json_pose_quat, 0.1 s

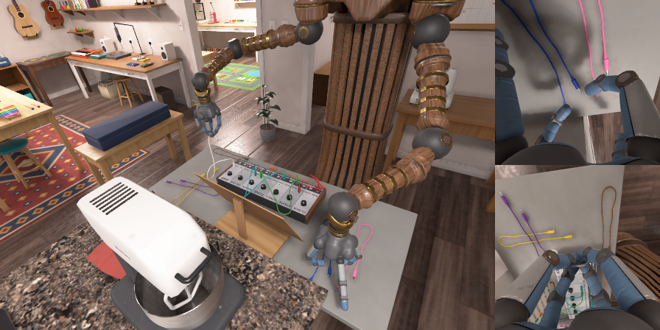R 518 -577 221, 0 1 -100, -62 79 1, 0, tips 0 -7 176, 13 -3 177, 5 8 177, -8 3 177. L 805 207 58, 0 0 -100, -57 82 0, 44, tips 0 32 163, 146 0 157, 0 -32 163, -146 0 157. Base. Camera 1343 325 879, -62 -51 -59, -58 81 -9
{"right": {"position": [0.518, -0.577, 0.221], "rotation": [0.001, -0.328, 0.945, 0.005], "gripper": 0.000, "thumb": [0.000, -0.007, 0.176], "index": [0.013, -0.003, 0.177], "middle": [0.005, 0.008, 0.177], "ring": [-0.008, 0.003, 0.177]}, "left": {"position": [0.805, 0.207, 0.058], "rotation": [0.001, -0.298, 0.955, -0.001], "gripper": 0.044, "thumb": [0.000, 0.032, 0.163], "index": [0.146, 0.000, 0.157], "middle": [0.000, -0.032, 0.163], "ring": [-0.146, 0.000, 0.157]}, "base": [0.000, 0.000, 0.000]}

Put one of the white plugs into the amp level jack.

{"right": {"position": [0.511, -0.625, 0.187], "rotation": [0.000, -0.320, 0.948, 0.001], "thumb": [0.000, 0.019, 0.154], "index": [-0.030, 0.000, 0.139], "middle": [0.000, -0.033, 0.139], "ring": [0.034, 0.000, 0.138]}, "left": {"index": [0.146, 0.000, 0.158], "ring": [-0.147, 0.000, 0.158]}}
